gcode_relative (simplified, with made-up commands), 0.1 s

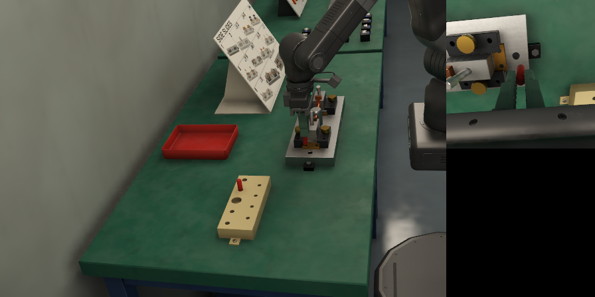R 438 189 104, 1 0 -100, 1 100 0, 11. Base. Camera 226 1449 830, 29 -81 -51, -96 -24 -15

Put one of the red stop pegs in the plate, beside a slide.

G91 G1 X-2.2 Y-1.7 Z-7.1 A0.0 B0.0 C0.0 S0.0
